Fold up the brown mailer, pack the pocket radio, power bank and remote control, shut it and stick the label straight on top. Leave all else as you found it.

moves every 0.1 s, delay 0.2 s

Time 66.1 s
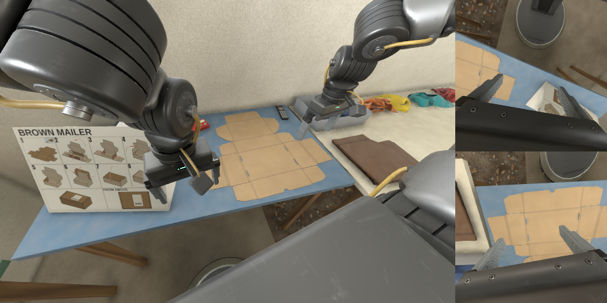C548 R578586348500600500408500460110e621495307 L483580292500600500408500460110e423495280

hold
R500498500 L500498500
R500494500e500494500 L500494500e500494500
R500487500e500487500 L500487500e500487500
R500480500e500480501 L500481499e500481501
R500476499e500477500 L500476499e500477500
R499471499e499474498 L500471500e500473498
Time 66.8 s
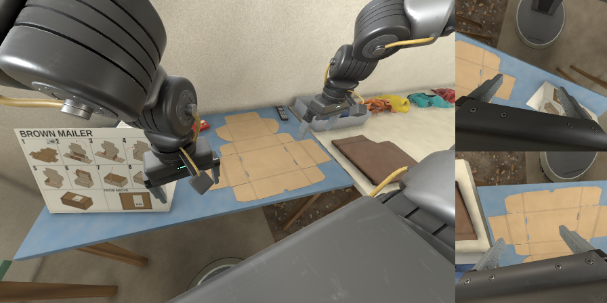C548 R578586348500600500408500460110e621494307 L483580292500600500408500460110e423493280

R499471499e499474498 L499471500e499473497
R500474500e499475499 L499475500e499475499
R500478500e500477500 L500478499e500477500
R500478501e500478500 L500478500e500478500
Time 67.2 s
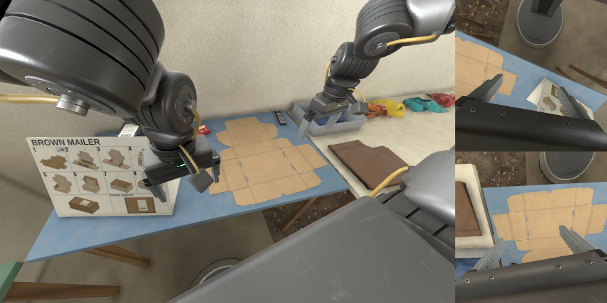C548 R578584348500600500408500460110e621493307 L483578292500600500408500460110e423492280

R500479500e500479500 L500478500e500479500
R500479500e500479501 L500479500e500479501
R500477499e500477500 L500477499e500477500
R500476500e500477500 L500477500e500477500
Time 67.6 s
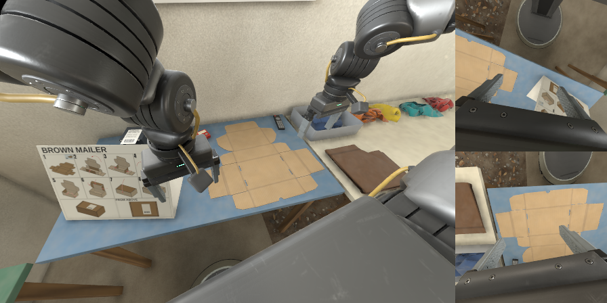C548 R578584348500600500408500460110e620494306 L483578292500600500408500460110e423494279

R500477500e500477500 L500477500e500478500
R500479500e500479501 L500479500e500479501
R500479500e500478501 L500479500e500478501
R500478500e500478500 L500478500e500477500
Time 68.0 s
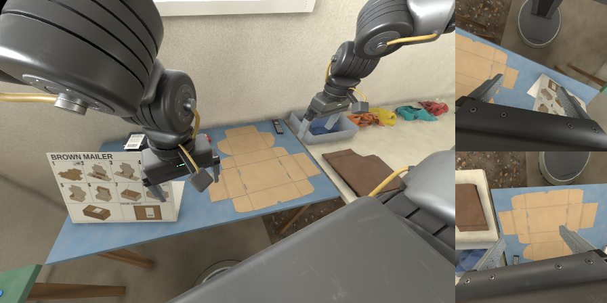C548 R578584348500600500408500460110e621493307 L483578292500600500408500460110e423493280

R499478500e500477500 L500478500e500478500
R499479499e500479501 L500480499e500479501
R500485499e501482503 L499485499e500483503
R500491500e501489502 L499491500e500489503
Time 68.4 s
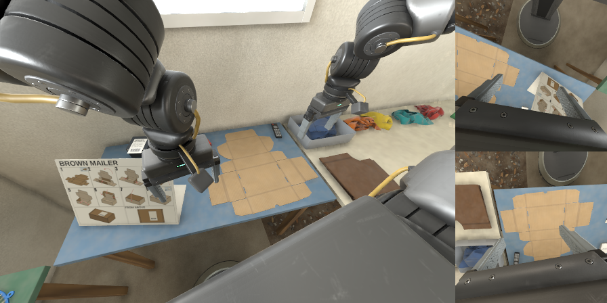C548 R578584348500600500408500460110e620493307 L483579292500600500408500460110e423493280

hold
hold
hold
hold
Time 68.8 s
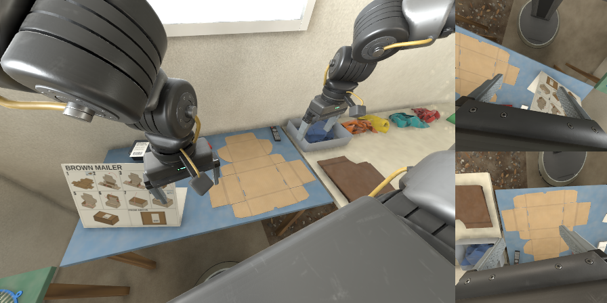C548 R578586348500600500408500460110e621495308 L483581292500600500408500460110e423495281

L500499499
hold
B500500497
B500500491
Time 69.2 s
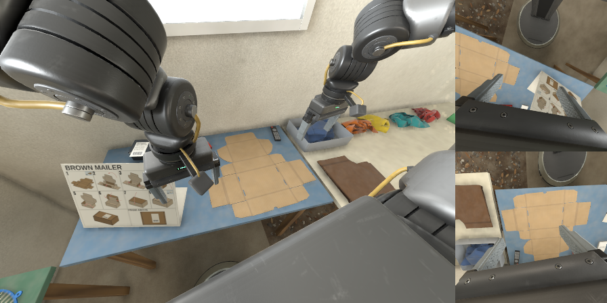C548 R578586348500600500408500460110e621495308 L483580292500600500408500460110e423495281

B500500483
B500500476
R502500499 B500500470
B500500464
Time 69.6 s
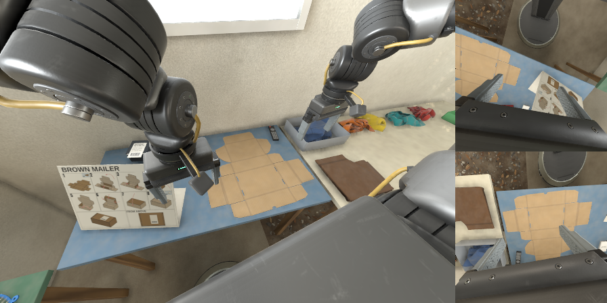C548 R578586348500600500408500460110e622495306 L483580292500600500408500460110e424495281

B500500458
B500500451
R500499499 L501500500 B500500446
R501499499 B500500440
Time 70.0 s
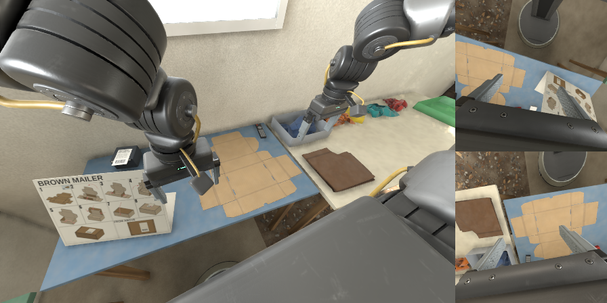C548 R578586348500600500408500460110e623495305 L483580292500600500408500460110e425495282

B500500435
B500500431
B500500427
R500500499 B500500422
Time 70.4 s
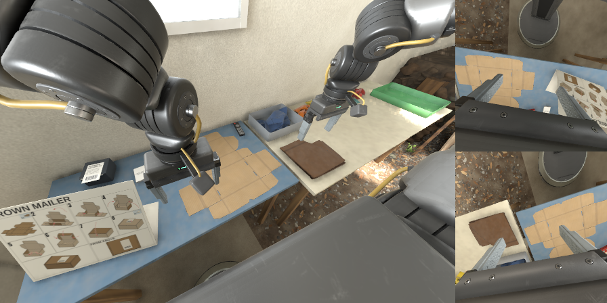C548 R578586348500600500408500460110e623495304 L483580292500600500408500460110e425495283

B500500419
B500500417
B500500414
B500500411
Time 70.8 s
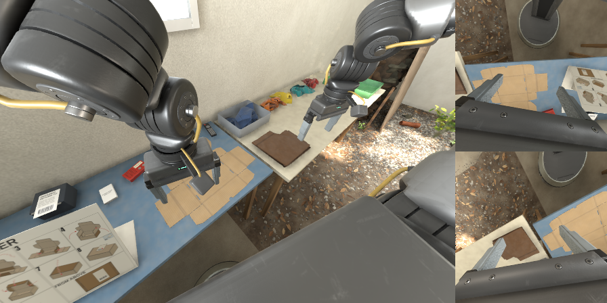C548 R578586348500600500408500460110e624495303 L483580292500600500408500460110e426495283

B500500410
B500500409
B500500409
R500499499 B500500408
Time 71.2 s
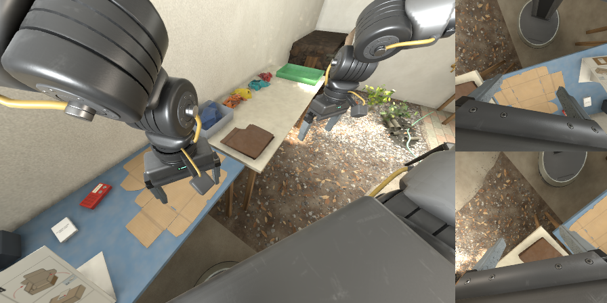C548 R578586348500600500408500460110e621495307 L483580292500600500408500460110e424495280

B500500410
B500500411
B500500413
B500500416
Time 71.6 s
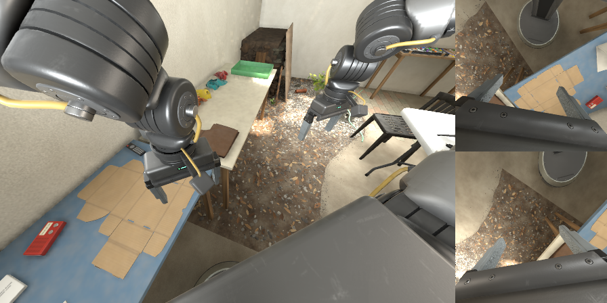C548 R578586348500600500408500460110e621495307 L483580292500600500408500460110e424495280

B500500418
B500500421
B500500426
R499500500 B500500429
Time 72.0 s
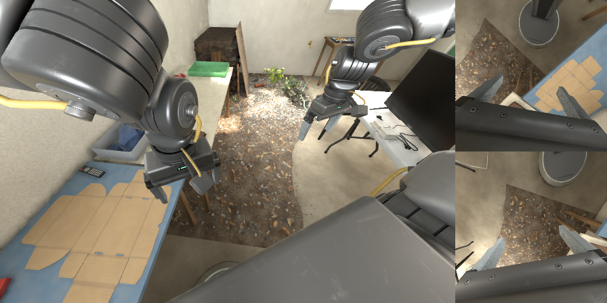C548 R578586348500600500408500460110e621495307 L483580292500600500408500460110e424495281

B500500435
B500500439
B500500445
B500500449
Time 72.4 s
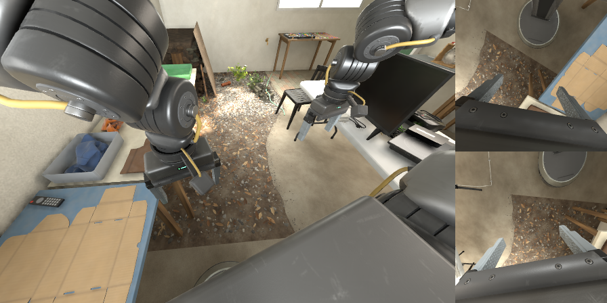C548 R578586348500600500408500460110e623495305 L483580292500600500408500460110e425495282

R499499500 B500500456
B500500462
B500500469
R498500500 B500500476
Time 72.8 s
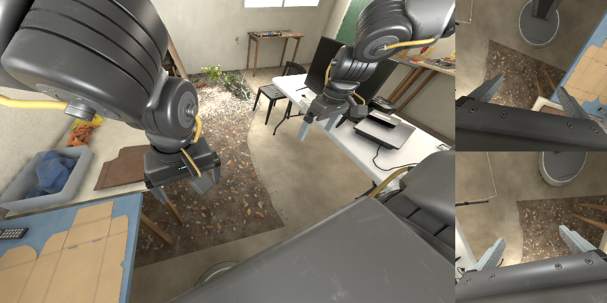C548 R578586348500600500408500460110e621495307 L483580292500600500408500460110e424495281

B500500482
R498500500 L498500499 B500500489
B501500495
B507500500
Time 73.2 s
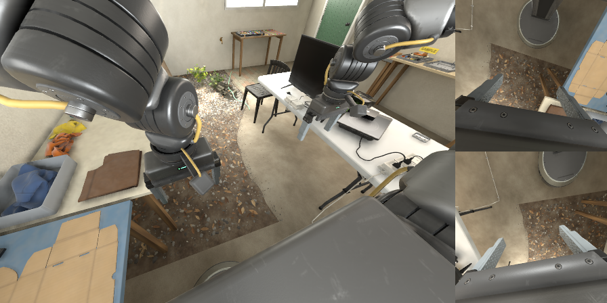C548 R578586348500600500408500460110e621495307 L483580292500600500408500460110e424495281

B517500501
L499500502 B530500501
B541500501
B551500501
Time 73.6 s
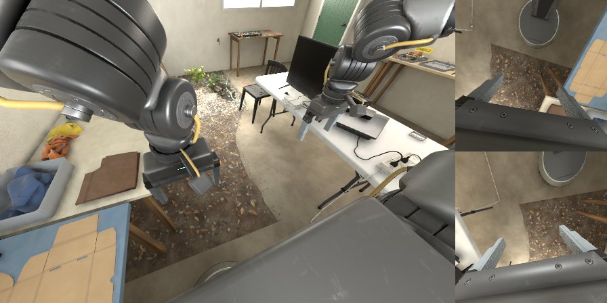C547 R578586348500600500408500460110e620495309 L483580292500600500408500460110e423495282

B559500501
B565500501
B569500501
B569500501
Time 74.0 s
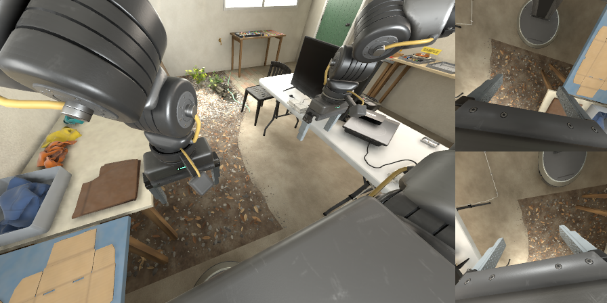C548 R578586348500600500408500460110e619495311 L483580292500600500408500460110e422495284

B569500501
B567500501
B561500501
B554500501
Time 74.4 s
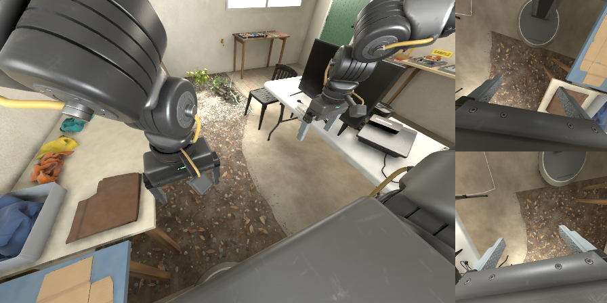C548 R578586348500600500408500460110e621495307 L483580292500600500408500460110e423495280

B545500501
B534500501
B523500501
B510500501
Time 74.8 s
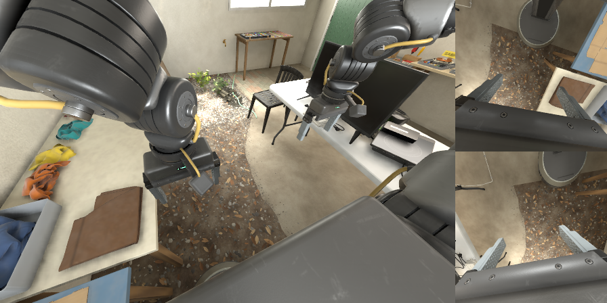C548 R578586348500600500408500460110e621495306 L483580292500600500408500460110e424495279

B502500503
B499500508
B499500516
B500500523
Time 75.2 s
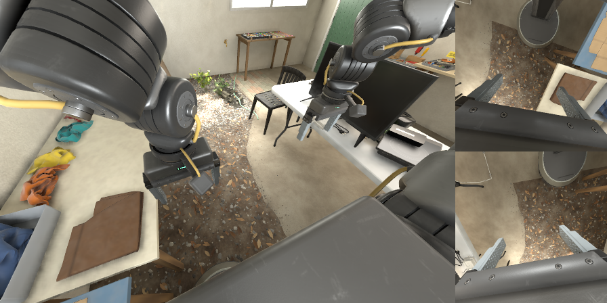C548 R578586348500600500408500460110e620495307 L483580292500600500408500460110e423495280

R497500503 B500500531
L497501502 B500500538
B500500544
B500500550
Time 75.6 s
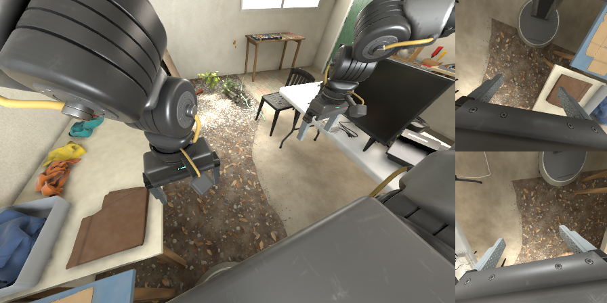C548 R578586348500600500408500460110e619495309 L483580292500600500408500460110e422495279

B500500556
R499500500 B500500562
B500500567
B500500572
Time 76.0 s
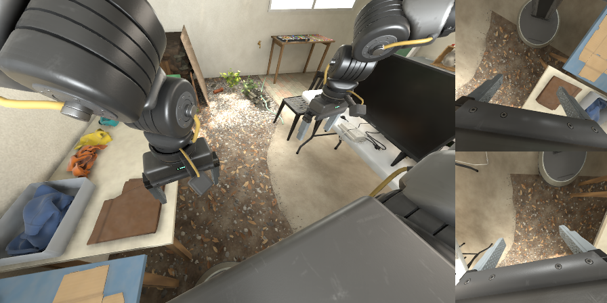C548 R578586348500600500408500460110e620495308 L483580292500600500408500460110e423495281

B500500576
R499499499 B500500580
B500500583
L499500499 B500500586
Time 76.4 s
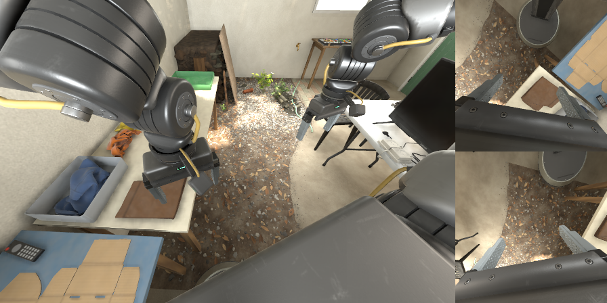C548 R577586348500600500408500460110e618495311 L483580292500600500408500460110e421495278

B500500587
B500500590
B500500590
B500500591
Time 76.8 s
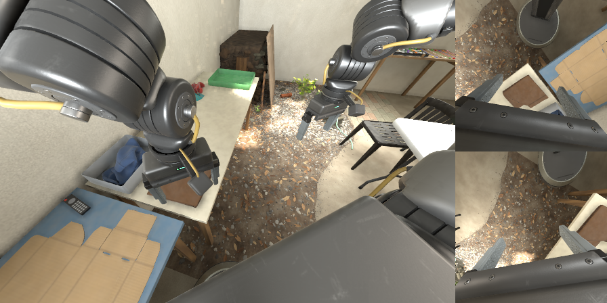C548 R577586348500600500408500460110e617495311 L483580292500600500408500460110e421495278

B500500590
B500500590
B500500589
B500500587
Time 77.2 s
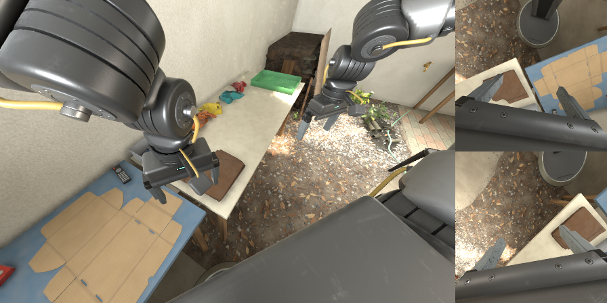C548 R577586348500600500408500460110e620495308 L483580292500600500408500460110e423495280

B500500583
B500500581
B500500576
B500500572
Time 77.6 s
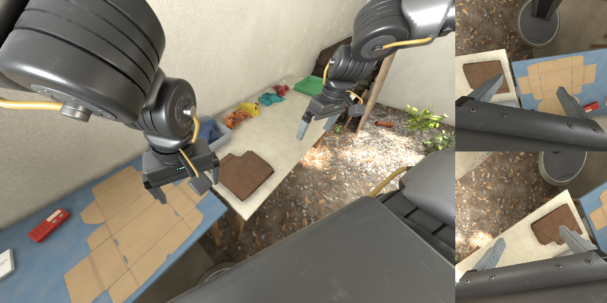C548 R577586348500600500408500460110e618495311 L483580292500600500408500460110e421495278

B500500568
B500500562
B500500557
B500500551
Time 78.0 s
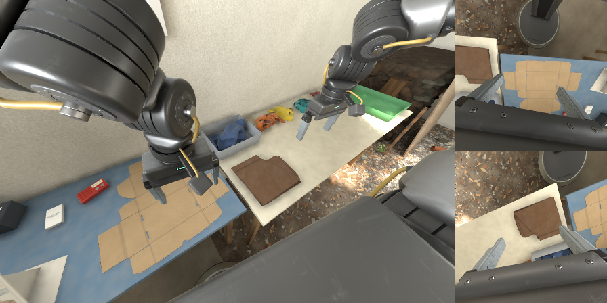C548 R577586348500600500408500460110e618495310 L483580292500600500408500460110e422495279

R501500499 B500500545
B500500538
L501499500 B500500532
B500500525
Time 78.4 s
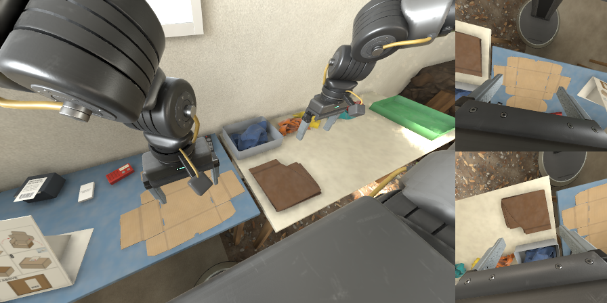C548 R577586348500600500408500460110e621495308 L483580292500600500408500460110e423495280

L501500500 B500500517
R502500499 B500500510
hold
hold
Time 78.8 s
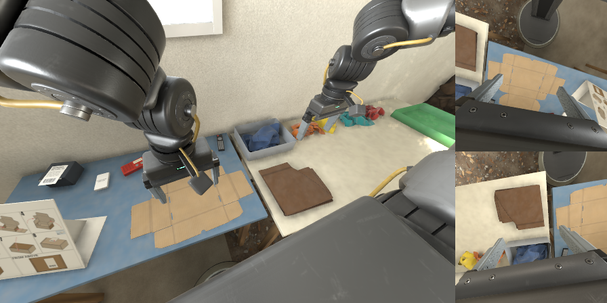C548 R578586348500600500408500460110e621495308 L483580292500600500408500460110e423495280

hold
hold
hold
R491507503500493518500 L484519513499481500500
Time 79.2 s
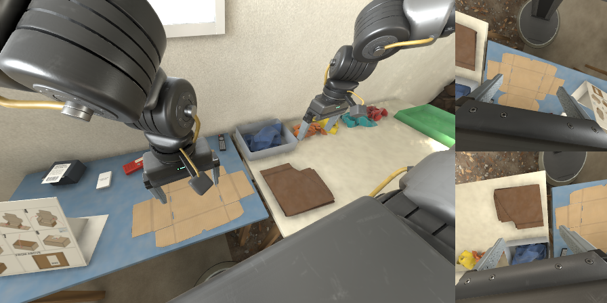C548 R578586348500600500408500460110e621495307 L483580292500600500408500460110e423495281

R482515506500485536500 L469538525498462501500
R475522509501480547500 L462551533497450501500
R472523511503479547500 L465551535497449501500e475537514
R464524511506479545500e530606499 L464551534498450500500e477532509
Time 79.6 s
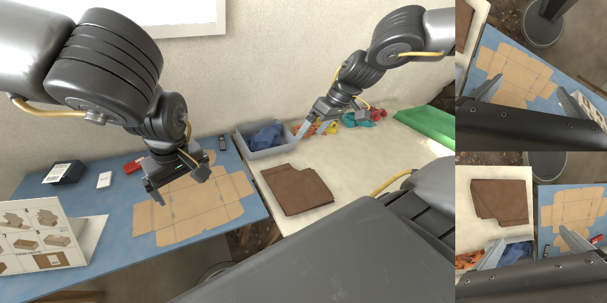C548 R572590350462593497423467446110e639517304 L474592300500600498432498427110e417505286

R457525508508480544500e512601505 L461550531500450500500e477533507
R455525506508483537500e496600513 L463545526500455500500
R457525506507486530500 L467540523500460500500
R455526508507487525500 L470540524500462501500
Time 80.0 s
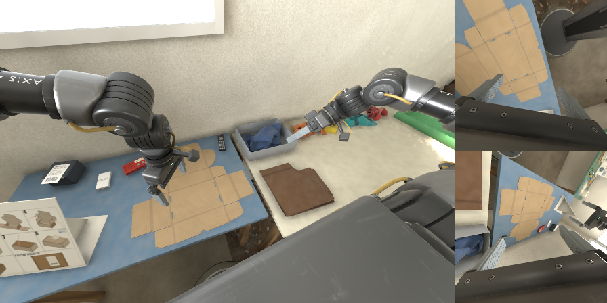C548 R558600353419557487469439427110e645557305 L459612312502600496491496400110e407519289

R450534508507486522500 L466545528499458501500
R442539509508484517500 L462550530499454501500
R435543510512482510500 L458553531499450501500
R435543510517482503500 L458553531498450501500
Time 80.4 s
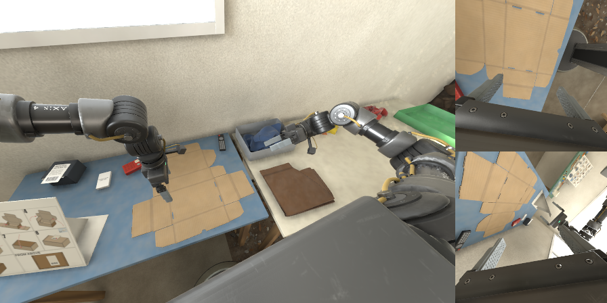C548 R537613356409532474503442418110e629585317 L446629322503600495547494412110e399534290

R440543509522481496500e438501549 L460551531499450501500
R448543509527479492500e438489546 L464549530499450501500
R458541510531476490500e441477541 L468547529500450501500
R464541510534474490500e441477537 L470546528501450501500
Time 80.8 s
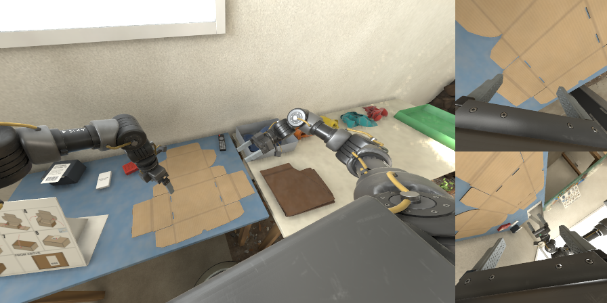C548 R514630360418542460527466410110e605589335 L431649334505600495592493462110e398553291

R471539512536471490500e444475529 L471544527503450501500
R477538512536469490500 L475537523503456501500
R482536512535466490500 L486521514502473501500
R486533512534464490500 L496506506501490501500
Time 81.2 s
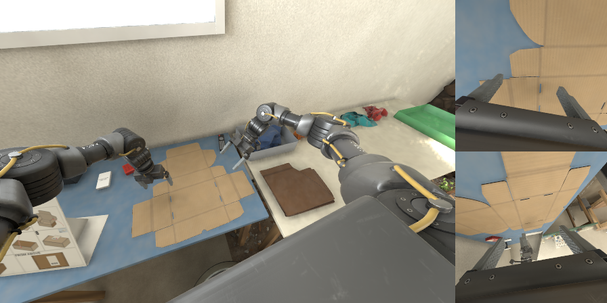C548 R503644364438567458555498416110e587582346 L420665343506600500598494521110e400566291

R488531512533461490500
R489529512531459490500 L501499500501500500500
R488527510528458490500
R487525510526457490500
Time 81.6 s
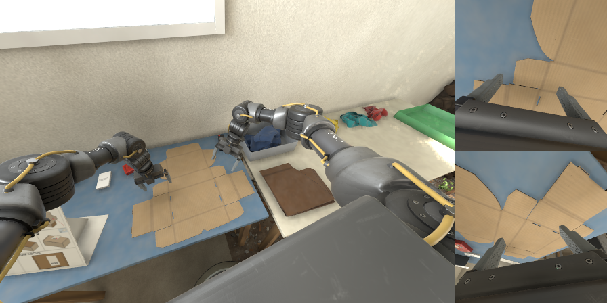C548 R497657369467590471589519458110e566575351 L418669346505600501593495536110e403571291

R486524508524456490500
R488520507520459491500
R493511503512475495500
R498504501
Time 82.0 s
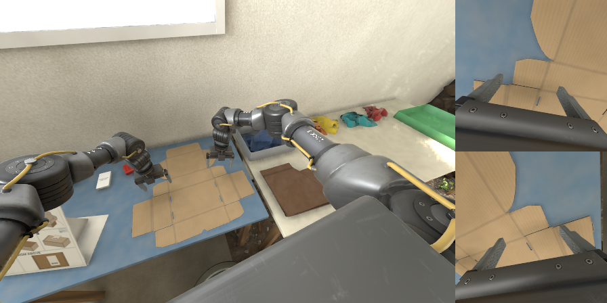C548 R491668373493600494596508528110e544572350 L418669346505600502593495536110e403571291

R501501499501499500500
hold
R500501499
R498510501 L500510501
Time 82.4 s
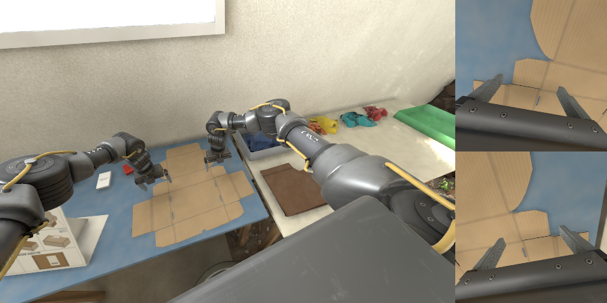C548 R490669374495600498593505536110e542572350 L418669346505600502593495536110e402571291

R497523502 L501523503
R497529501 L504529503
R495525500 L505525504
R493515497 L508515504
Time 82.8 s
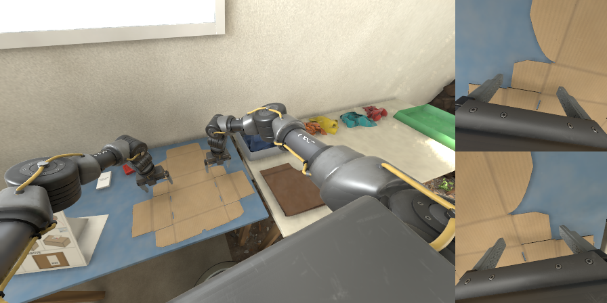C548 R490676374495600498593505536110e539576348 L418676347505600502593495536110e407576292

R490506495 L510506503
R490495495 L511495503
R490485496 L509485503
R489471497498500504500 L510471505502500496500
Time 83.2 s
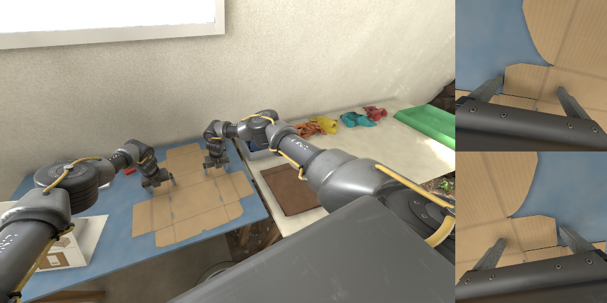C548 R487679373496600499593504536110e534579347 L421679348504600501593496536110e413579294

R483462493496500509500 L517463506504500491500
R472460489495500515500 L528461510506500485500
R462466485493500519477 L539466513507501481477
R462480485492499519500 L538480513507501481500
